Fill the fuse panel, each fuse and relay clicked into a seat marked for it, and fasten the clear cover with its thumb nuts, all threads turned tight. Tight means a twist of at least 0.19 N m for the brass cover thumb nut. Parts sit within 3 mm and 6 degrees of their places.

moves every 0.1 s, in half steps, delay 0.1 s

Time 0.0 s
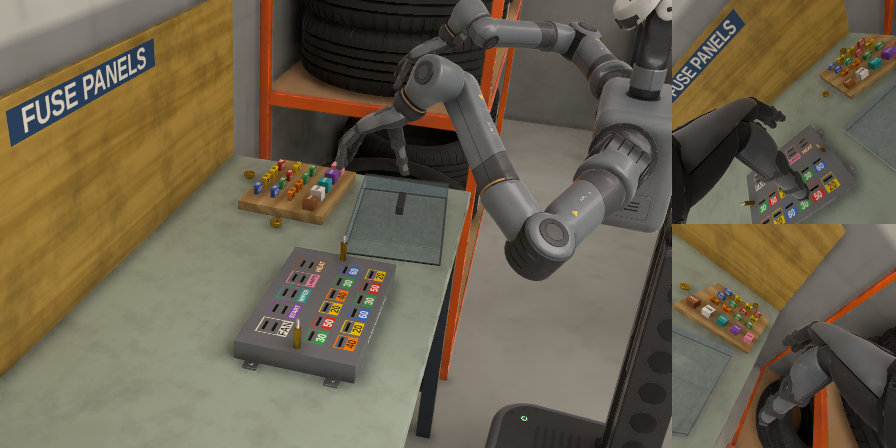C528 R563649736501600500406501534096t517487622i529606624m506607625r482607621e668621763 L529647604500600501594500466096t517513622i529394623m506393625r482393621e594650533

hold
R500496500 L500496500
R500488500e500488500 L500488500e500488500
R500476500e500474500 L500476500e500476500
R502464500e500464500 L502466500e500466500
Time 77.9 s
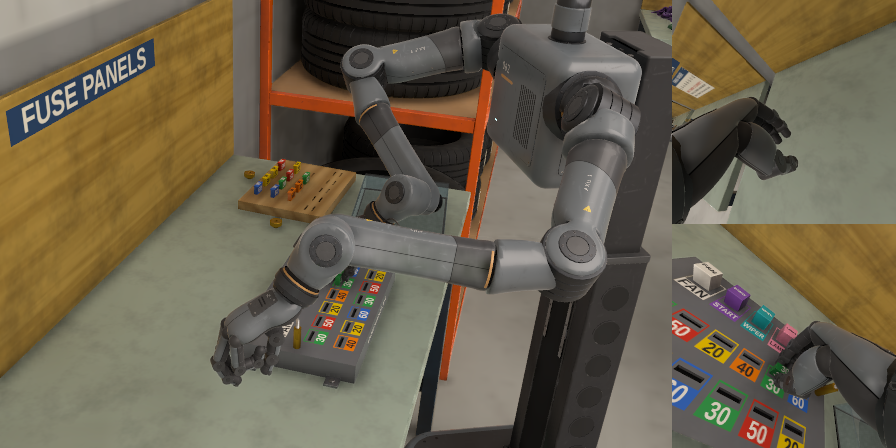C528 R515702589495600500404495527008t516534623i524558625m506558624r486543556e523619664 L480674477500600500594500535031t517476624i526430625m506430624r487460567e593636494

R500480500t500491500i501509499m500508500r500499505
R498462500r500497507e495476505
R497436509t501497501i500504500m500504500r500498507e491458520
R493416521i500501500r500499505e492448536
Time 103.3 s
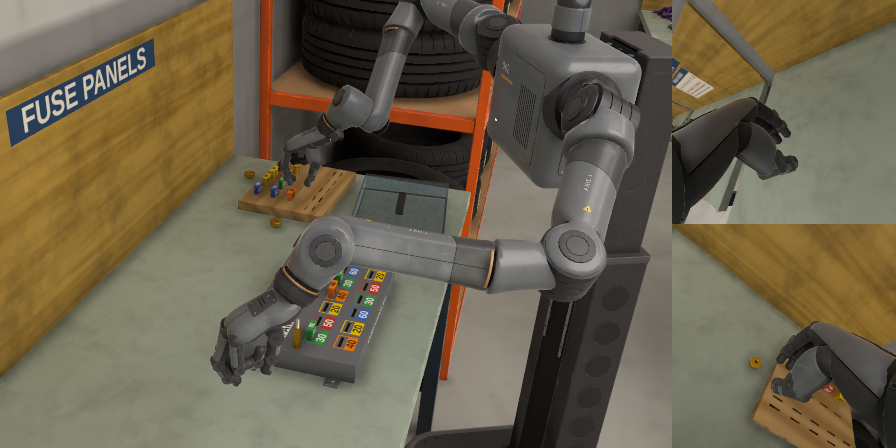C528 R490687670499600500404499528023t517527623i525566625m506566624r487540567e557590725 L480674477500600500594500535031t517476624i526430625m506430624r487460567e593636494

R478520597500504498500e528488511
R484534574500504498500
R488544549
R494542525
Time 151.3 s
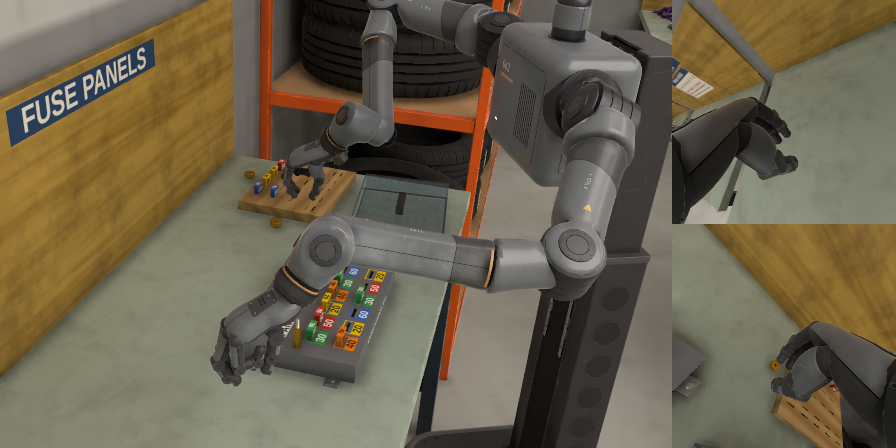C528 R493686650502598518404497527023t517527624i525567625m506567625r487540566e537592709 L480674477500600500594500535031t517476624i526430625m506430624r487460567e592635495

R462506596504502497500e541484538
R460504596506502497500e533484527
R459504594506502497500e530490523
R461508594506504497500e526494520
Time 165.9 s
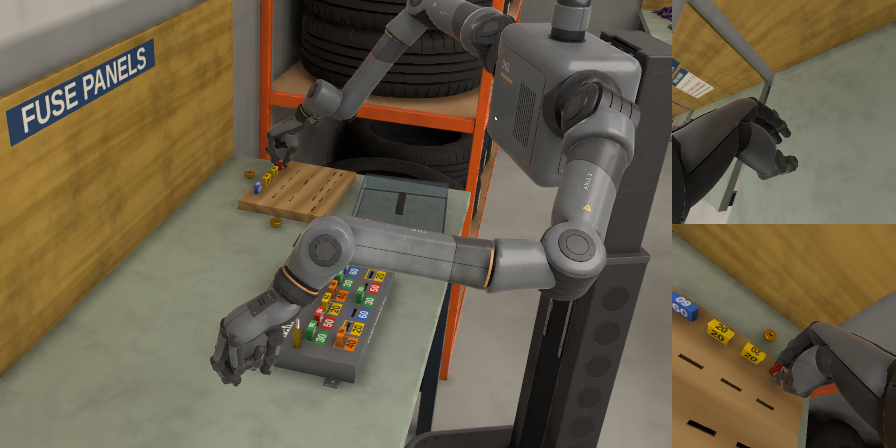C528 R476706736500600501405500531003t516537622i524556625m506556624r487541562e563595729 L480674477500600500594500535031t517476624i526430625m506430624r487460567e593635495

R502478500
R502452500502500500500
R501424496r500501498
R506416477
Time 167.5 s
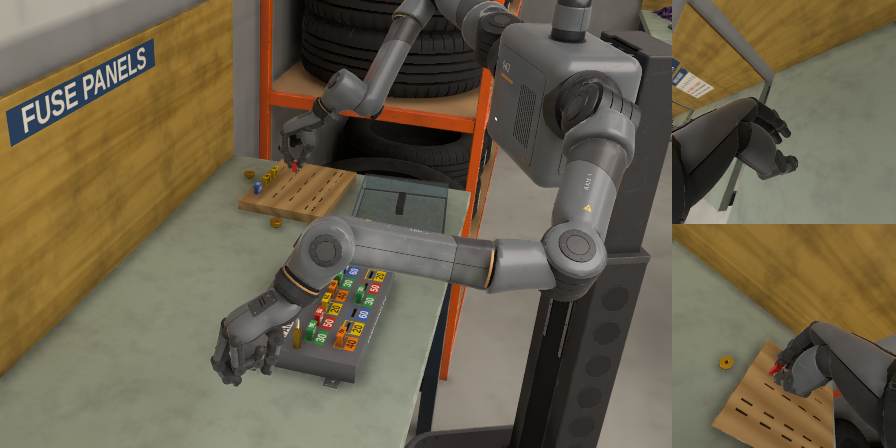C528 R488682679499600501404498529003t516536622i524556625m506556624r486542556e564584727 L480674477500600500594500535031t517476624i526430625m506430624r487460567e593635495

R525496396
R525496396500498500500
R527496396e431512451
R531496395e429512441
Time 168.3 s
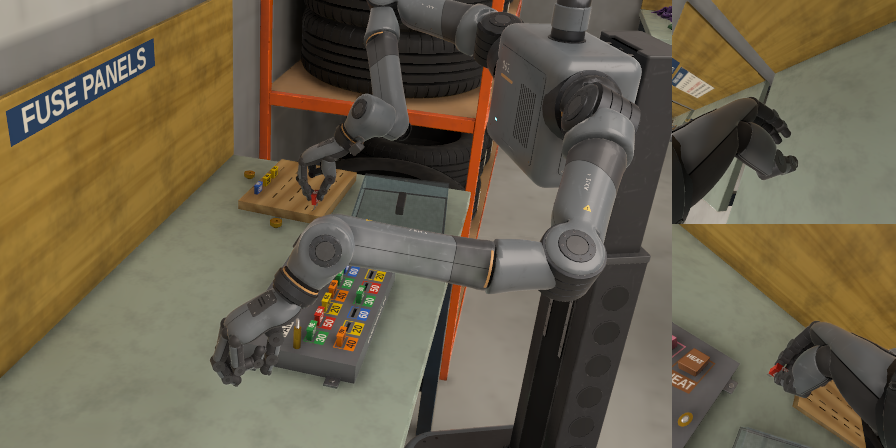C528 R501680632499600501404498528003t516536622i524556625m506556624r486542556e535591706 L480674477500600500594500535031t517476624i526430625m506430624r487460567e593635495

R546494403498498500500e453518417
R551496404e459522412
R555496405e466526406
R557498407500498500500e473528403
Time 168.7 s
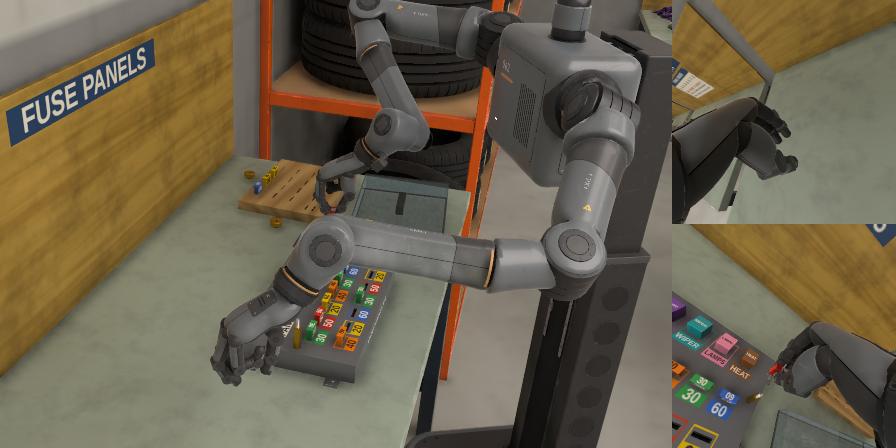C528 R512679611498600501404498527003t516536622i524556625m506556624r486542556e525596687 L480674477500600500594500535031t517476624i526430625m506430624r487460567e593635495

R558498409e481526398
R553516418
R544546434
R527564457500498502500
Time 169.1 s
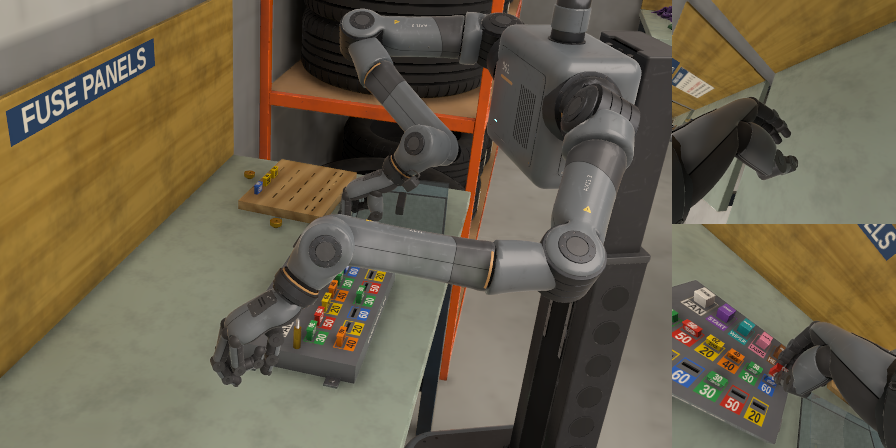C528 R524680591498600501403498526003t516536622i524556625m506556624r486542556e521602665 L480674477500600500594500535031t517476624i526430625m506430624r487460567e593636494

R511570482
R504558497e506528487
R501538504e505514491
R500522502
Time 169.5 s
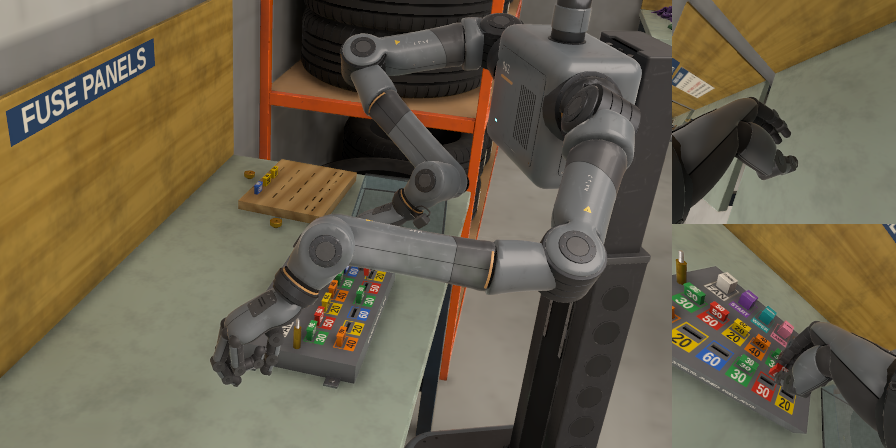C528 R528694585497600502403497525003t516536622i524556625m506556624r486542556e522612655 L480674477500600500594500535031t517476624i526430625m506430624r487460567e593635494

R500508500
hold
hold
hold
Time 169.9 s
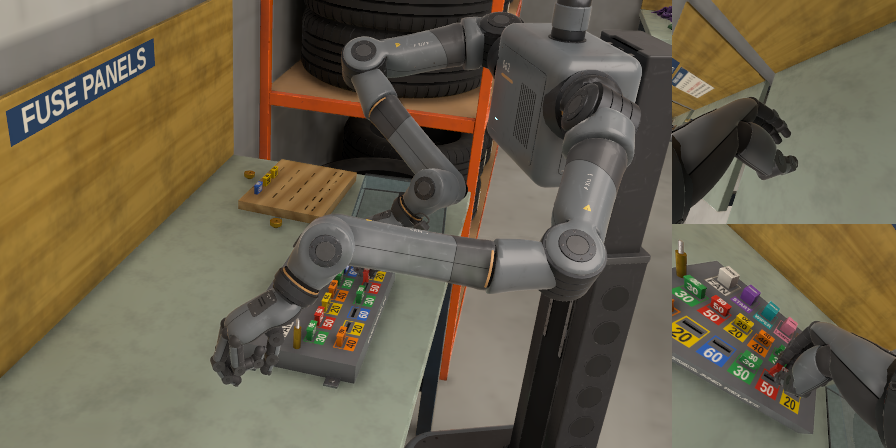C528 R528697585497600501403497525003t516536622i524556625m506556624r486542556e522613655 L480674477500600500594500535031t517476624i526430625m506430624r487460567e592635495

R502506500501500506500t508537480i498478489
R502512500504500510500
R502518500
R500522500
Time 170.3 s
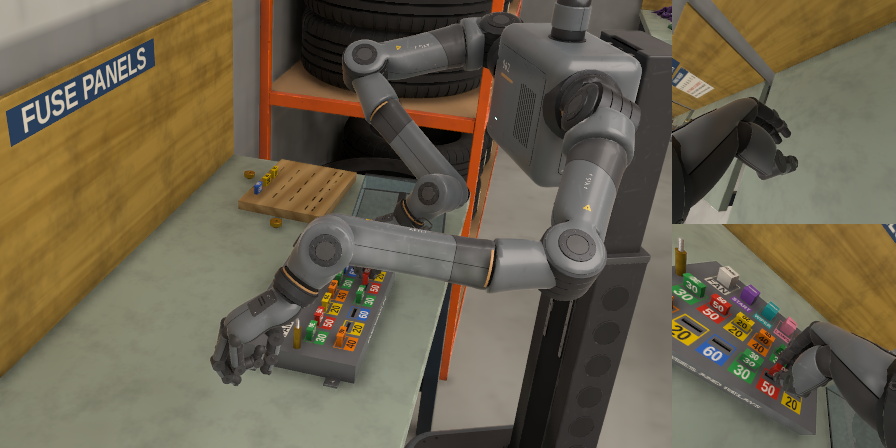C528 R528698586494600503403493525003t517536623i524556625m506555624r486542556e523614653 L480674477500600500594500535031t517476624i526430625m506430624r487460567e592635495

R502526502
R502530502500500500500
R502530500
R502528500
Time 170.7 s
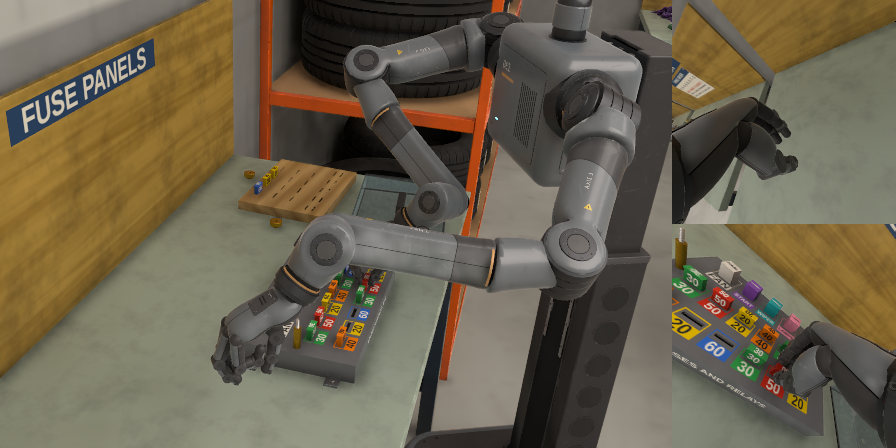C528 R528702585492600503404491525003t517537622i524556625m506556624r486542556e524616652 L480674477500600500594500535031t517476624i526430625m506430624r487460567e592635495

R502528500t506537480i498479490m500481489
R502526500
R500516500
R500506500e499496496
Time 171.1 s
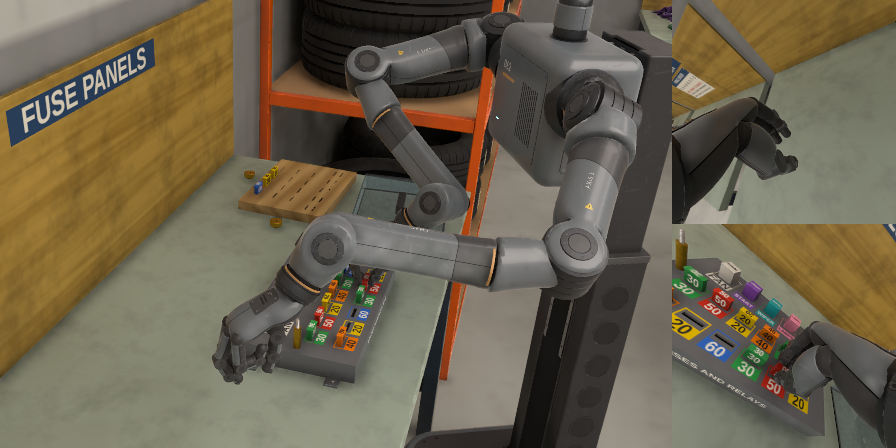C528 R528702585491600502404491525002t516537622i524556625m506556624r486542556e524617652 L481674477500600500594500535031t517476624i526430625m506430624r487460567e592635495

R502504500
hold
hold
R502506500
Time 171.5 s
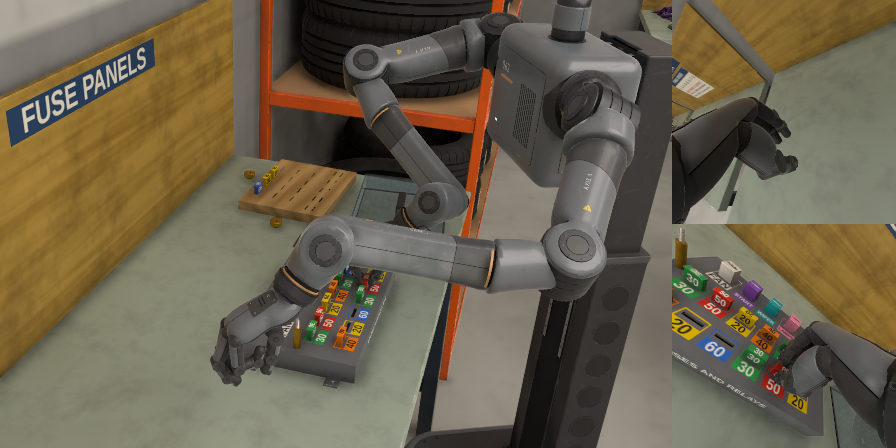C528 R528702585492600503404492525003t516537622i524556625m506556624r486542556e524616652 L480674477500600500594500535031t517476624i526430625m506430624r487460567e593635495

Rt504529487i499483493m500485492
R502504500t501510497i500494498m500495498
Rt500499500i500501500m500501500
R502502500t500499500i500501500m500501500
Rt500498500i500502500m500501500
R500500500t500498500i500502500m500502500
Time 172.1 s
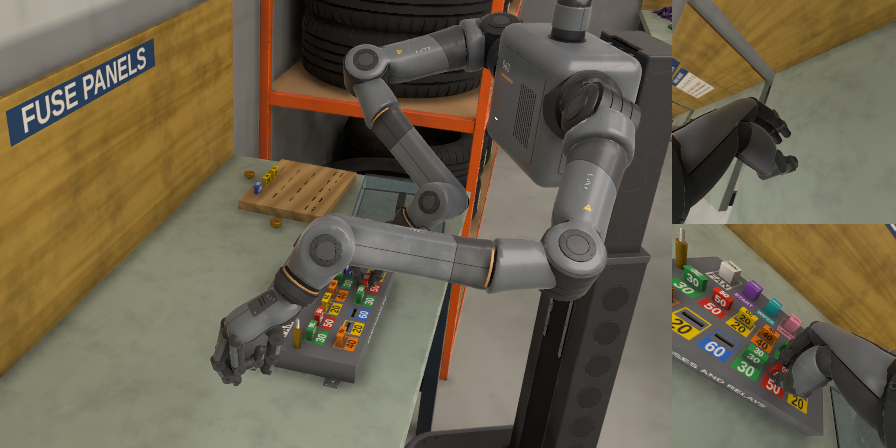C528 R528702585492600503404492525007t516535623i524558625m506558625r486542556e524616652 L480674477500600500594500535031t517476624i526430625m506430624r487460567e593635495

R500494500t500495500i501506499m500505499r500499502
R500478500t500492500i501509499m500509499r500499505
R500458502t501494501i501507500m500507500r500499505
R494432511r500499505e490458522
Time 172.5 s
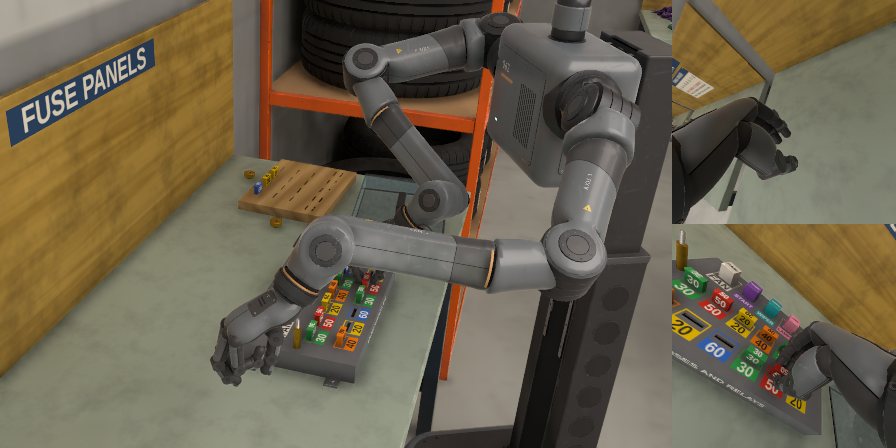C528 R528700585492600503403492525016t516530623i525563624m506563624r487541558e523615652 L480674477500600500594500535031t517476624i526430625m506430624r487460567e593635495

R486414525r500499505
R470430550i500499500r500499505
R456458574500502498500
R448484590e504458595
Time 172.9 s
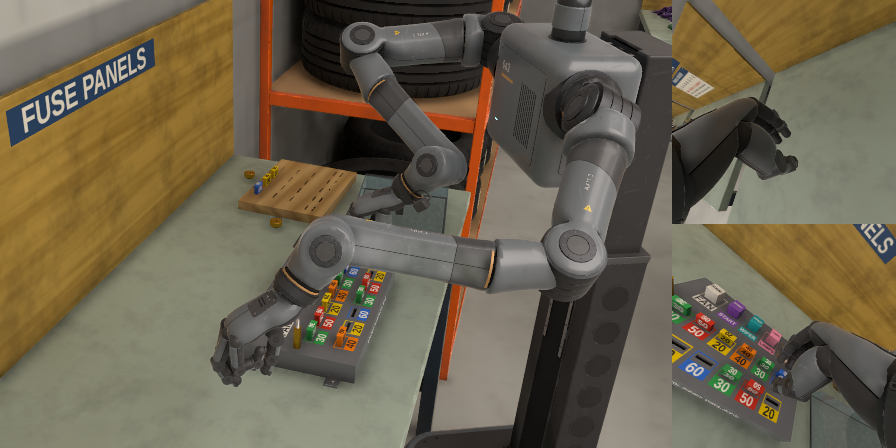C528 R525685591492600503403492525024t517527624i525567625m506567625r487540565e521605662 L480674476500600500594500535031t517476624i526430625m506430624r487460567e593635495

R445498595e512460597
R447504594500502498500e523470600
R449506596e533474596
R454508597500502498500e539476589
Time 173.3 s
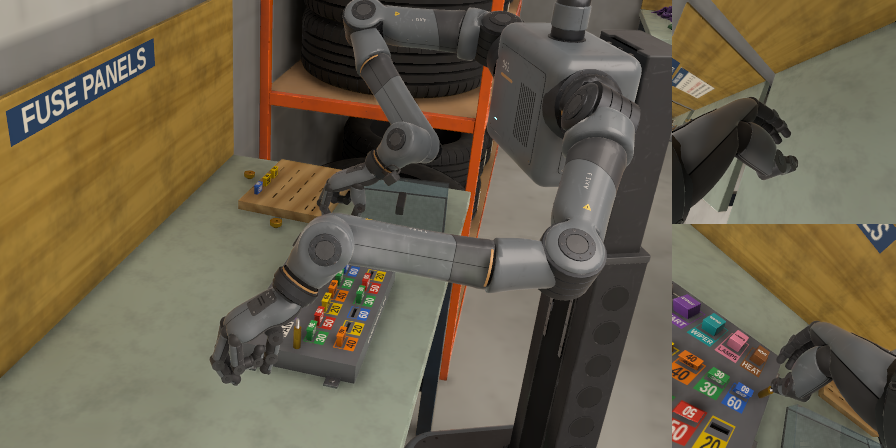C528 R512683611494600502404494526024t517527624i525566625m506567625r487540566e524597684 L480674477500600500594500535031t517476624i526430625m506430624r487460567e592635495

R456504599e547476587
R458504600e552476580
R461506602500502498500
R461506602
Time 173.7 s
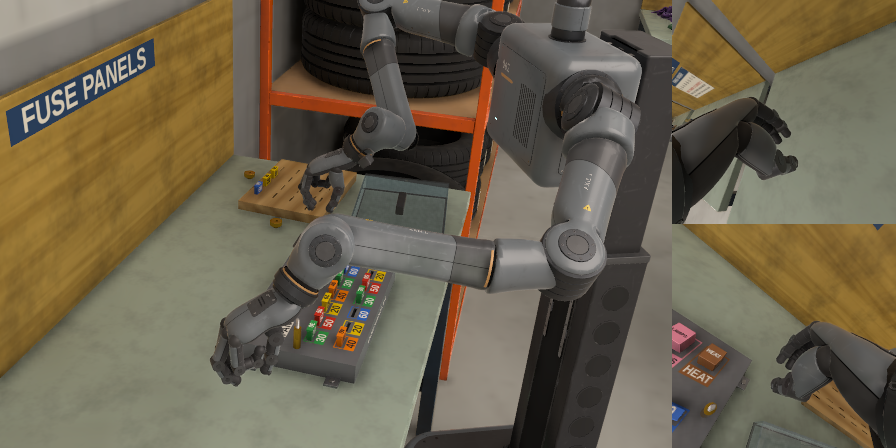C528 R502684633495600502404495527024t517527624i525566625m506567625r487540566e534591703 L480674477500600500594500535031t517476624i526430625m506430624r487460567e593635495

R463506602
R465504601e562482552
R466504601500502500500e558480543
R467504603500502498500
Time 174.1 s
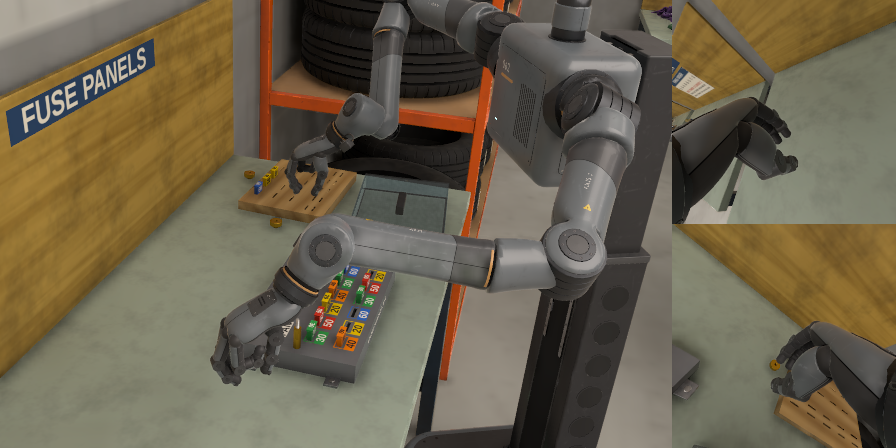C528 R494685655496600502404496528024t517527624i525566625m506567625r487540566e547588718 L480674477500600500594500535031t517476624i526430625m506430624r487460567e593635495

R467504603
R467504603
R469504605498502500500
R469504605
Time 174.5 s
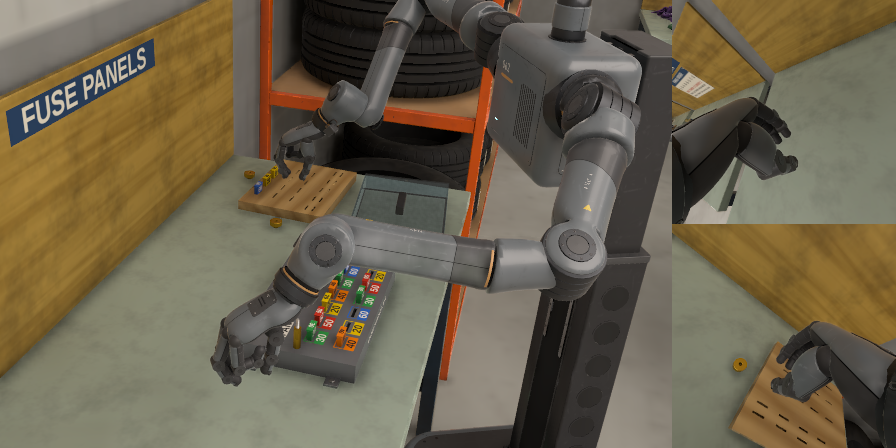C528 R486686678497600501404497529024t517527624i525566625m506567625r487540566e559585726 L480674477500600500594500535031t517476624i526430625m506430624r487460567e593635495

R469506603500502498500
R469506603
R469506603
R468510599500502500500
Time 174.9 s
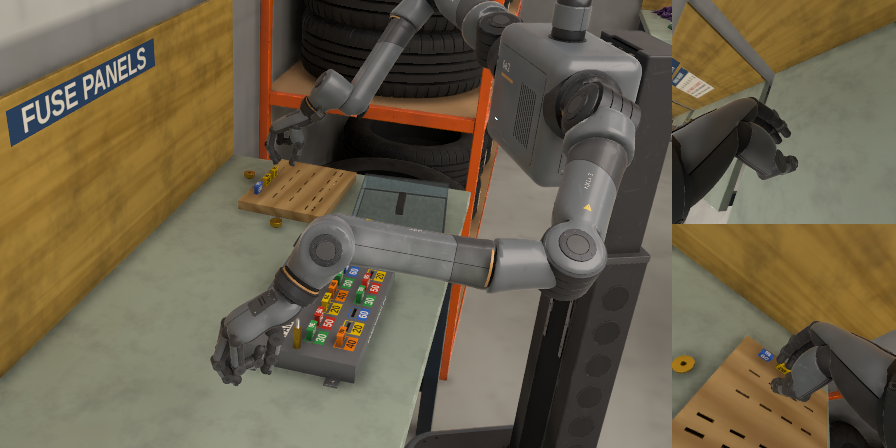C528 R479688701499600501405499530024t517527624i525566625m506567625r487540566e566585729 L480674477500600500594500535031t517476624i526430625m506430624r487460567e593635495

R471520594500502498500
R478534571
R485544545
R493538521500502500500
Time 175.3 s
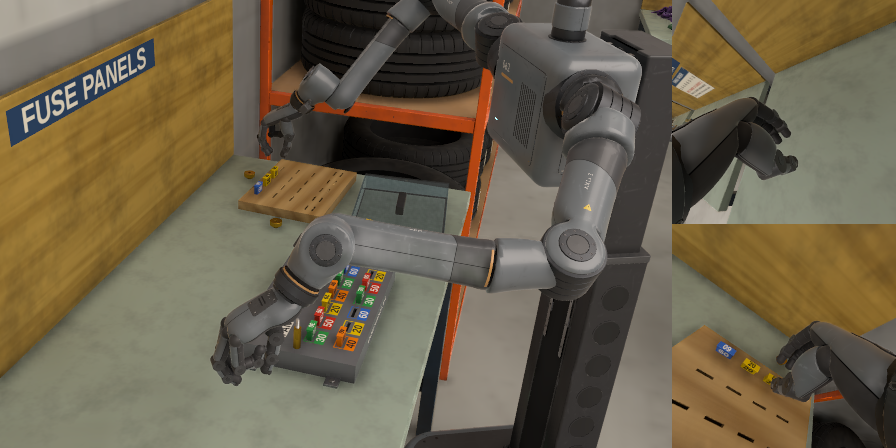C528 R473691719500600500405500531024t517527624i525566625m506567625r487540566e564587728 L480674477500600500594500535031t517476624i526430625m506430624r487460567e593635495

R499526506
R500512500
hold
hold
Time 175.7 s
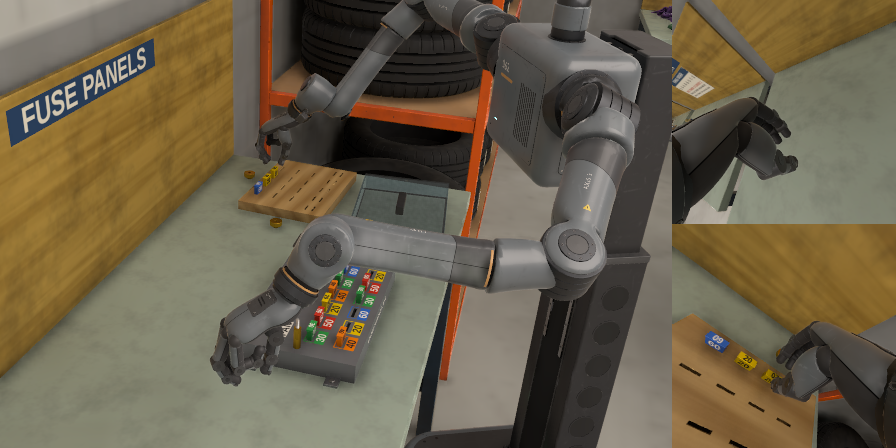C528 R471699723500600500405500531024t517527624i525566625m506567625r487540566e561590727 L480674477500600500594500535031t517476624i526430625m506430624r487460567e593635495

hold
R502510500
R502520502
R500528502502500500500
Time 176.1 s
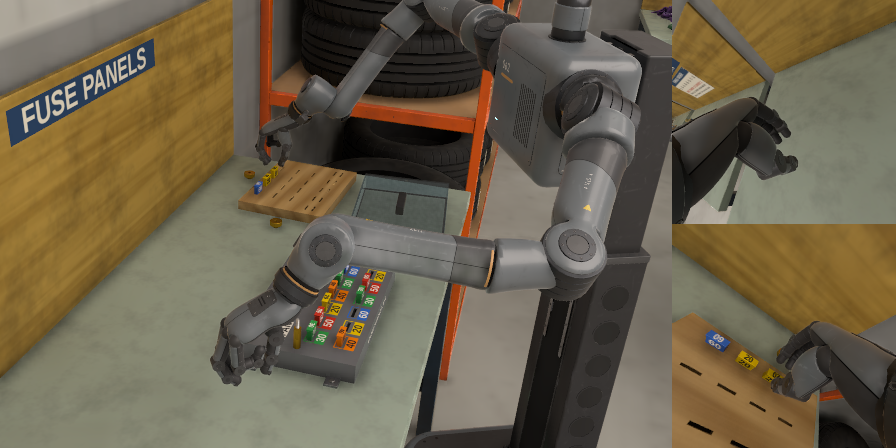C528 R472700723500600500405500531024t517527624i525566625m506567625r487540566e561591727 L480674477500600500594500535031t517476624i526430625m506430624r487460567e593635495

R500530502t500503500i500497500m500497500
R502524500t500505500i499495500m500495500
R502514500t500505500i499494500m500495500
R500506500t500505500i499494500m500495500
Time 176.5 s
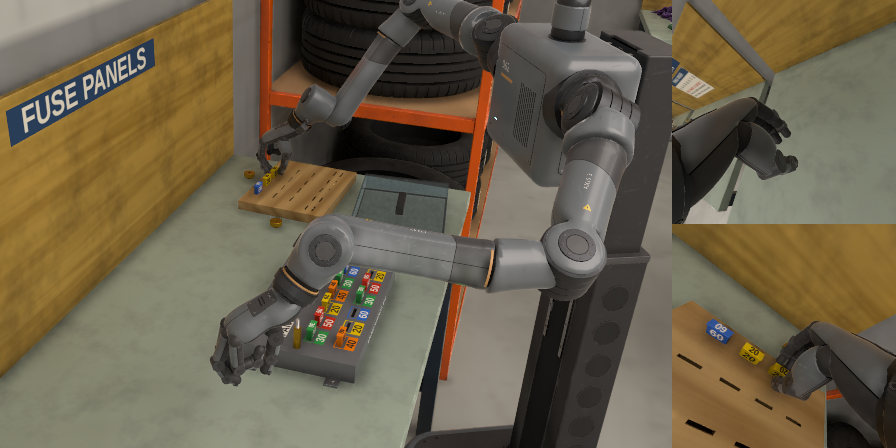C528 R472706724500600501405500531017t517530624i525563625m506564625r487540566e559595727 L480674477500600500594500535031t517476624i526430625m506430624r487460567e593635495

Rt500505500i499494500m500495500
Rt500505500i499494500m500495500
Rt500505500i499494500m500495500
Rt500500499i500499500m500497500
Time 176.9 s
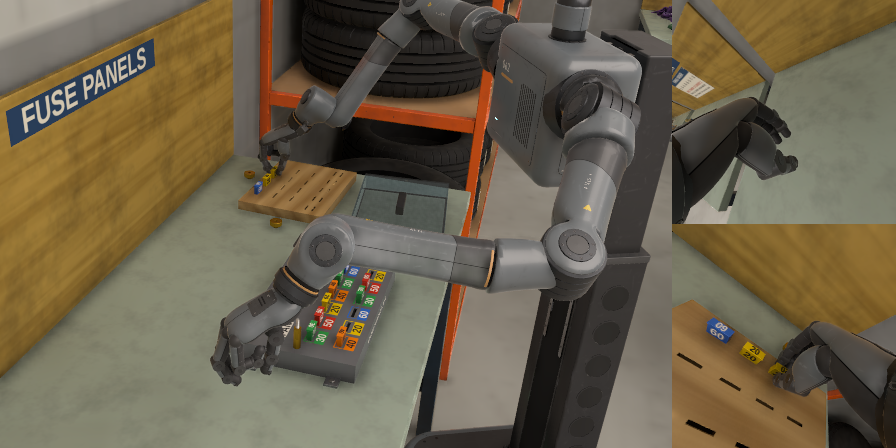C528 R472706724500600501405500531007t517534624i524557625m506558625r487540566e559596727 L480674477500600500594500535031t517476624i526430625m506430624r487460567e593635495

Rt502517494i499491496m500493496r500500499
Rt504532485i499484492m500487492r500500497
Rt506542477i498478489m500482489
Rr500500497
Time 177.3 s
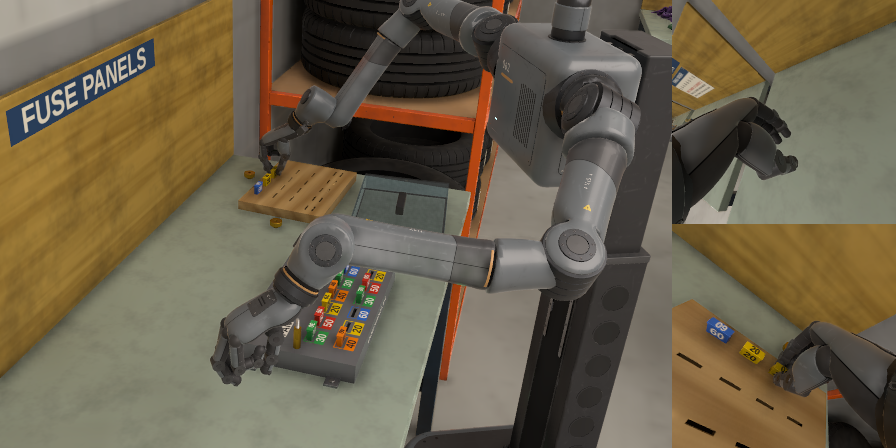C528 R472706724500600501405500531004t517536623i524556625m506556624r487540565e559596727 L480674477500600500594500535031t517476624i526430625m506430624r487460567e593635495

Ri498478489r500500497
R500498500t507539478
R500486500r500500497
R500468500
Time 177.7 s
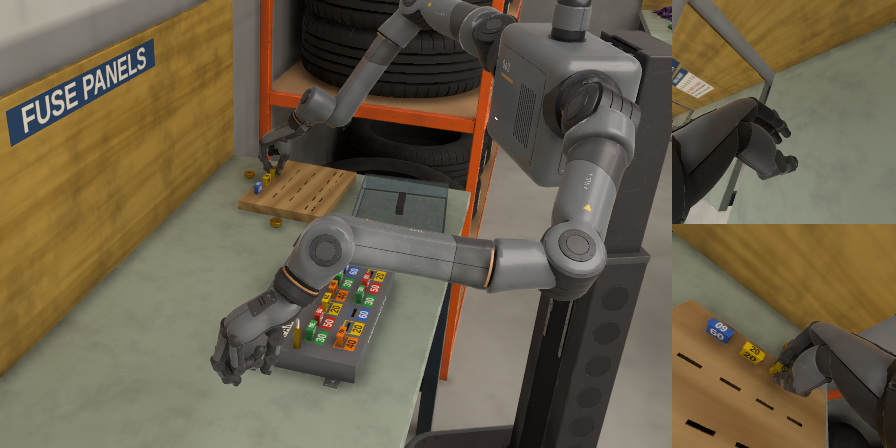C528 R472706724500600501405500531003t516537623i524556625m506556624r487540561e559596727 L480674477500600500594500535031t517476624i526430625m506430624r487460567e593635495

R502442498r500501497e517458503
R505422491
R509418468
R516430440500498500500i498477489r500501498
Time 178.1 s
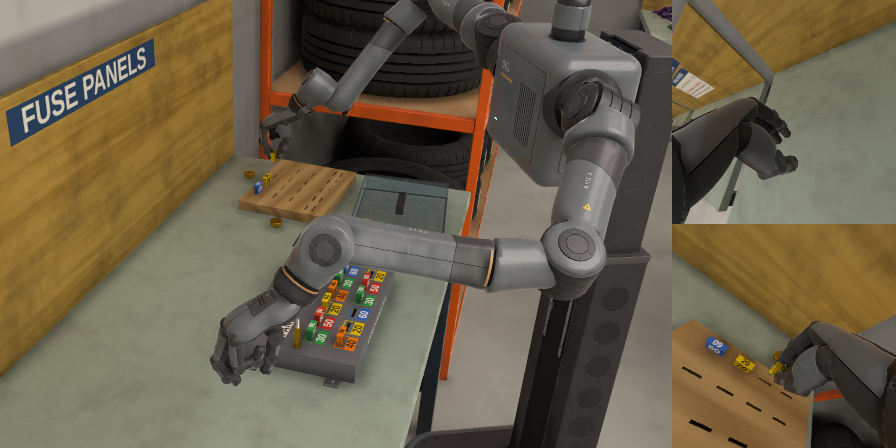C528 R472692722500600501405499531003t516537623i524556625m506556624r487541558e563588728 L480674477500600500594500535031t517476624i526430625m506430624r487460567e592635495

R523458419
R527482406
R525494398
R525496398500498500500
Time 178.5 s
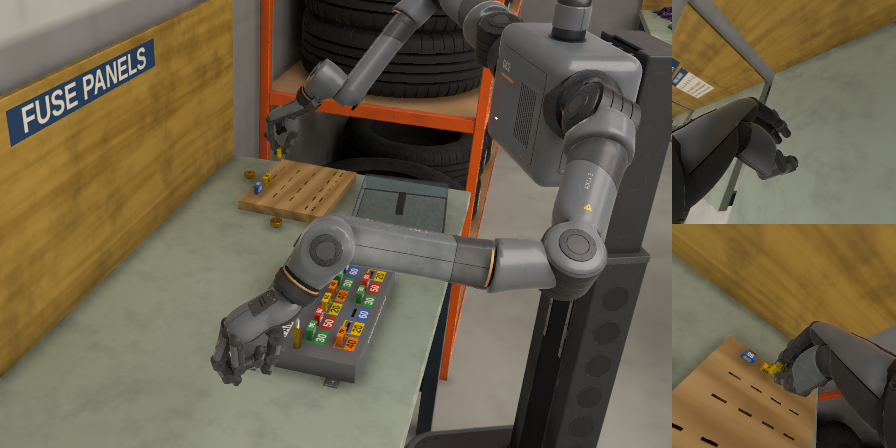C528 R478684704499600501405499531003t516537623i524556625m506556624r487542556e568583729 L480674477500600500594500535031t517476624i526430625m506430624r487460567e592635495

R528496400
R530494400e469500487
R527494398e460500482
R527496398e454504477
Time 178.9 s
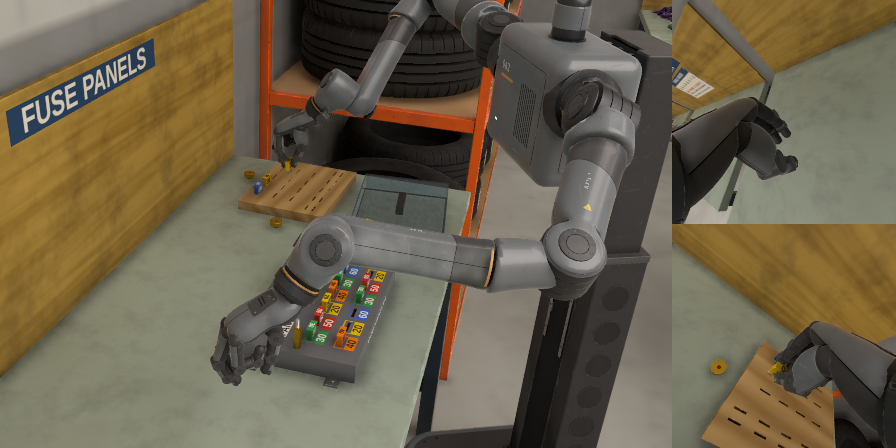C528 R484683681499600501405499530003t516537623i524556625m506556624r487542556e563584727 L480674477500600500594500535031t517476624i526430625m506430624r487460567e592635495

R530498400500500500500e449508472
R530496402500498500500e448508470
R532496401e445510465
R534494403e442510457
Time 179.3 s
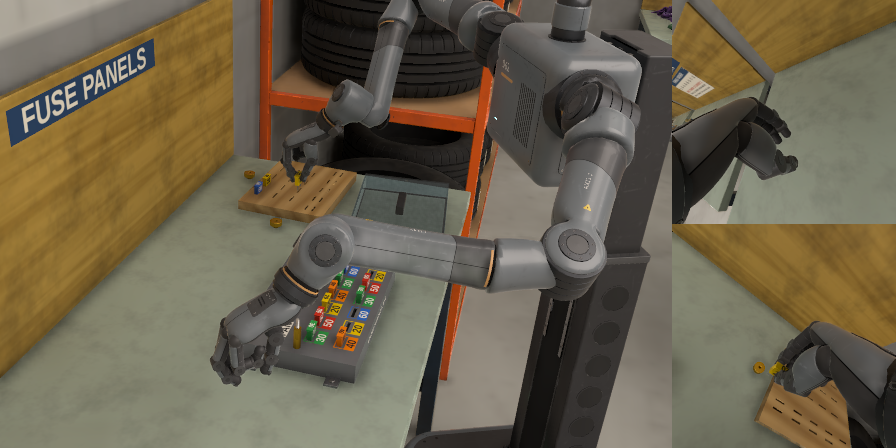C528 R491682659499600501404499529003t516537623i524556625m506556624r487542556e552585721 L480674477500600500594500535031t517476624i526430625m506430624r487460567e593635495

R538494402e441512453
R540496404500498500500e443516449
R545496405e443518439
R545494407e444516432
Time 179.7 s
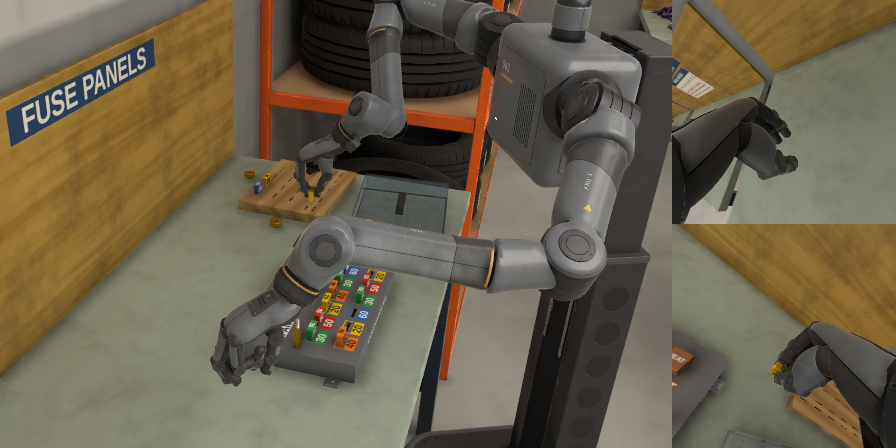C528 R500681638499600501404498528003t516537623i524556625m506556624r487542556e540589711 L480674477500600500594500535031t517476624i526430625m506430624r487460567e593635495

R552496410e447518428
R558496413498498500500e454520423
R563496418e460520422
R568496422500498500500
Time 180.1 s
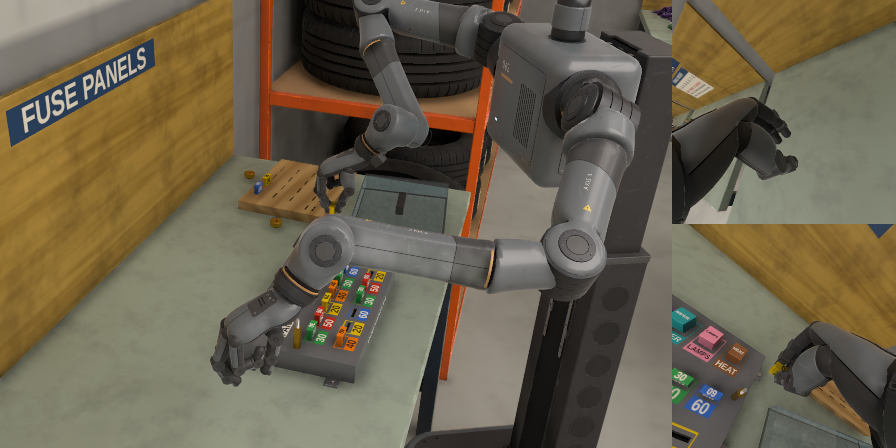C528 R512680618498600501404498528003t516537623i524556625m506556624r487542556e528592695 L480674477501600500594500535031t517476624i526430625m506430624r487460567e593635495

R570498423
R568506425
R555534440t508538479i498476488r500501500e484540418
R540562459500498500500
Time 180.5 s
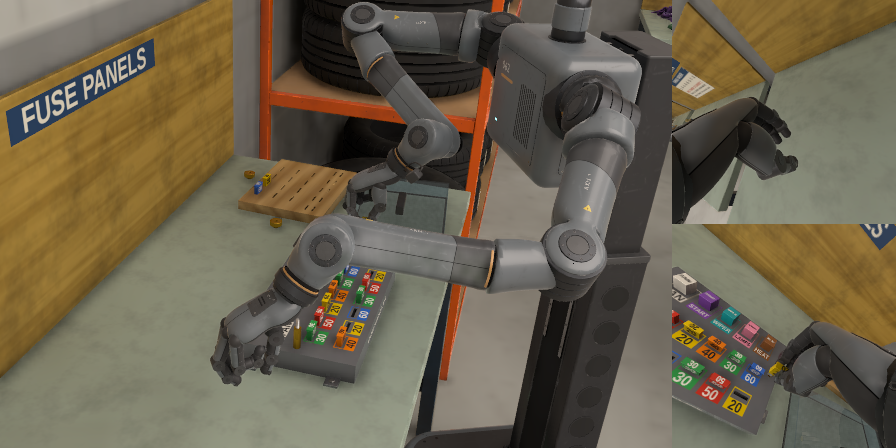C528 R527681602498600501404498527003t516537623i524556625m506556624r487542556e522599676 L480674477500600500594500535031t517476624i526430625m506430624r487460567e593635495

R521570478
R507562495
R500544502498500502500
R500528502
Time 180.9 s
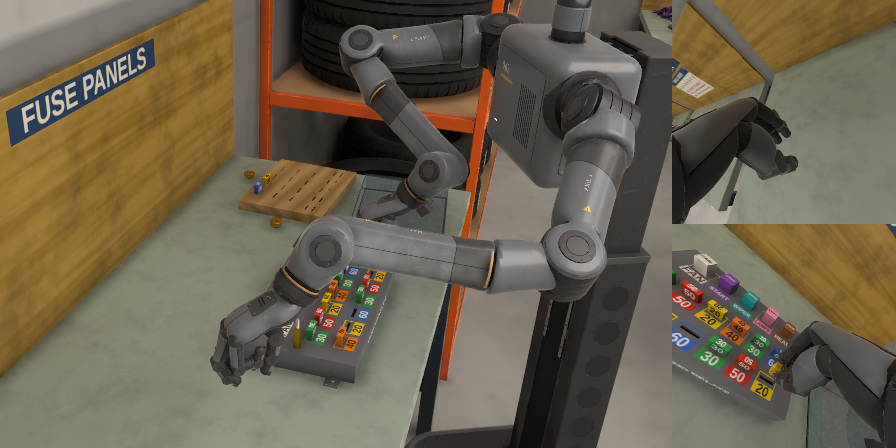C528 R531695598498600502404497526003t517537623i524556625m506556624r486543556e521609665 L480674477500600500594500535031t517476624i526430625m506430624r487460567e593635494

R500512500500500500500
R500504500
hold
hold
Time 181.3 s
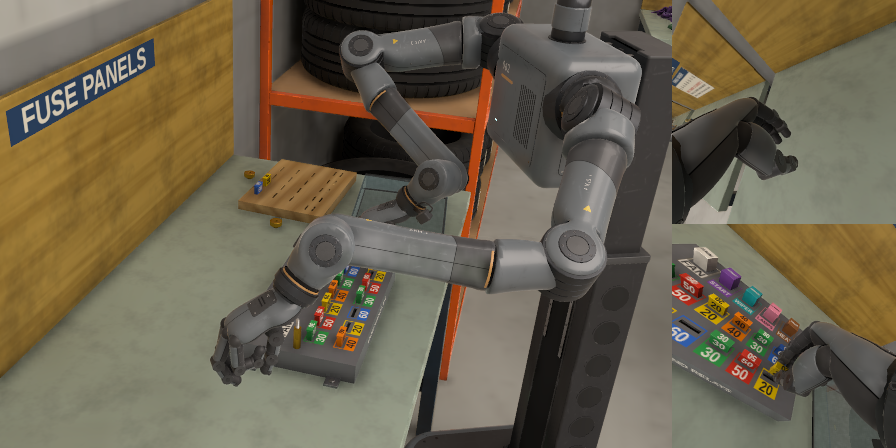C528 R531697598497600501404497526003t517537623i524556625m506556624r486543556e522612665 L480674477500600500594500535031t517476624i526430625m506430624r487460567e592635494

hold
R502506500501498506500e500498486
R504512497504496510500
R504518497503498508500
R502522498
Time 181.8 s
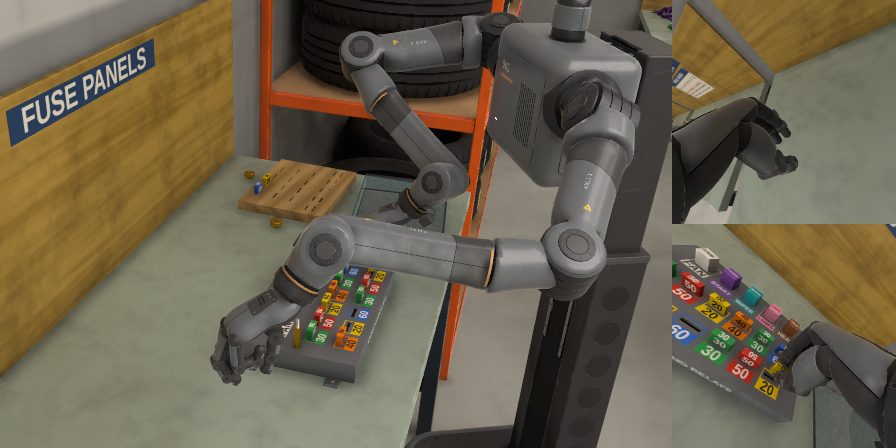C528 R531699598493600502403493525003t517537623i524556625m506556624r486543556e522612662 L480674477500600500594500535031t517476624i526430625m506430624r487460567e592635495

R500524500
R500528502
R500530502
R500528502500500498500t506539478i498477489
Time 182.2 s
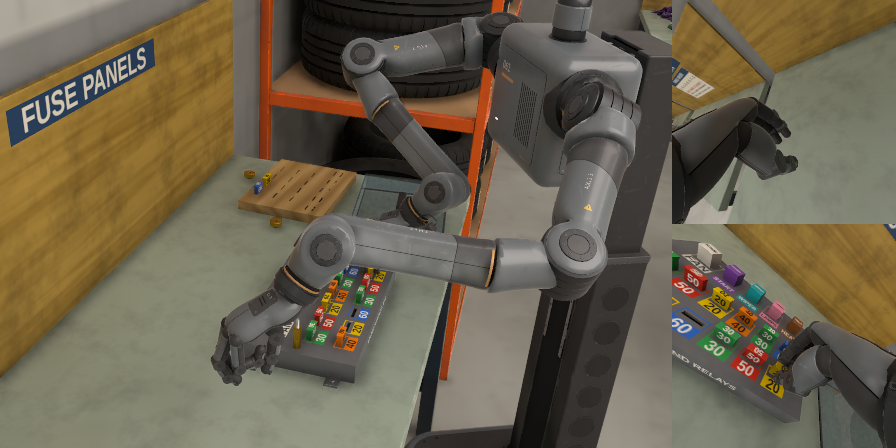C528 R531703598491600503403491525003t517537623i524556625m506556624r486543556e523615660 L480674477500600500594500535031t517476624i526430625m506430624r487460567e593635495

R500528502
R500526502
R500516502
R500506502
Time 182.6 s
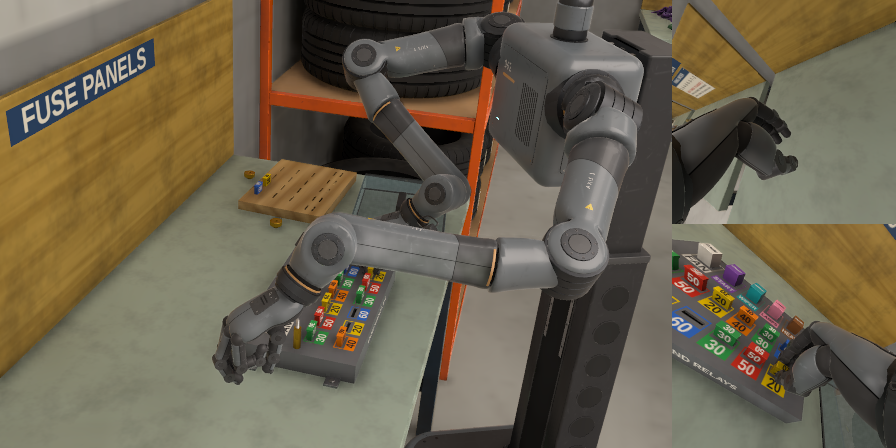C528 R531703598491600502404491525002t516538622i524556625m506557624r486543556e523615661 L481674477500600500594500535031t517476624i526430625m506430624r487460567e592635495

R500504502
hold
hold
hold
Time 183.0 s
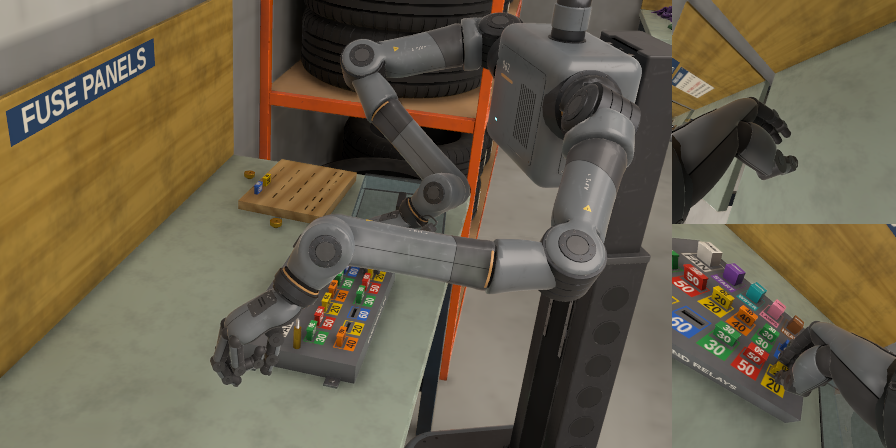C528 R531703598492600503403492525003t516537623i524556625m506557624r486543556e523615661 L480674477500600500594500535031t517476624i526430625m506430624r487460567e593635495

Rt505530485i499482492m500486492
R500504502t501511497i499494498m500495498e499496496
R500502502t500499500i500501500m500501500e499494496
R500500502t500499500i500501500m500501500
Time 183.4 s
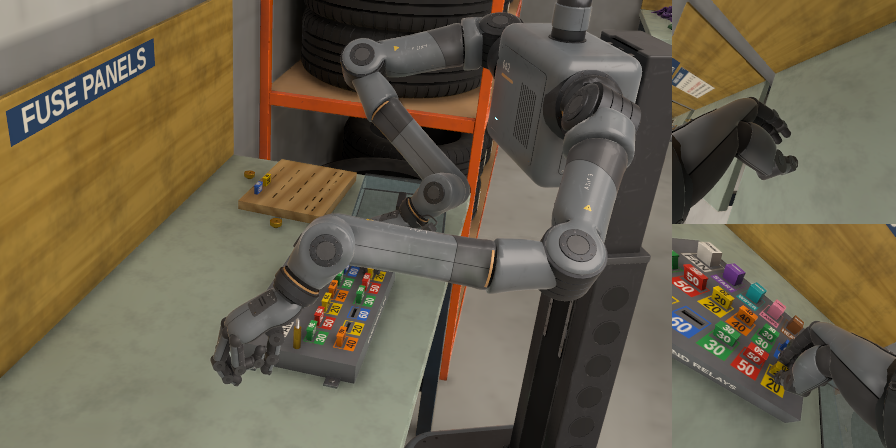C528 R531702598492600503403492525004t516536623i524557625m506557624r486543556e522615661 L480674477500600500594500535031t517476624i526430625m506430624r487460567e593635495

Rt500499500i500502500m500502500
R500496500t500499500i500502500m500502500
R500480500t500495500i501507500m500506500r500499502
R500460502t500491500i501508499m500508500r500499505
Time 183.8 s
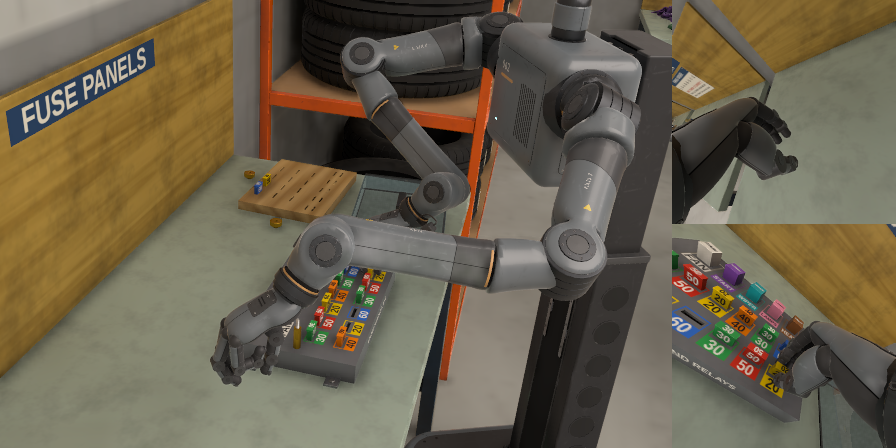C528 R531702598492600503403492525009t516534623i525560625m506560624r486543556e522614661 L480674477500600500594500535031t517476624i526430625m506430624r487460567e593635495

R493434507t500491500m500506500r500497506e493458519
R485418517t500496500r500498506e494444534
R466430538i500501500r500499505e499442563
R445454560500502498500r500500504e506446584
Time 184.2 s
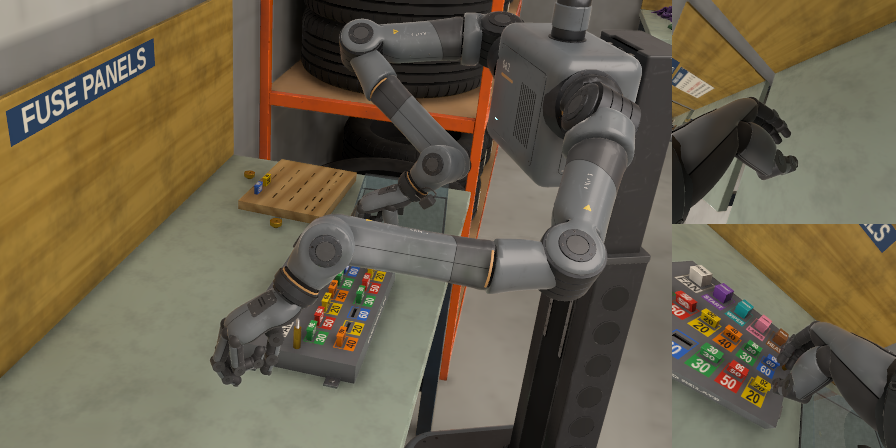C528 R529687600492600502403492524025t516526623i525567624m506567624r487540563e521606666 L480674477500600500594500535031t517476624i526430625m506430624r487460567e593635495

R433478572e516452593
R432496578500502498500e525464589
R435504582500502498500e532468590
R439506583e538476583
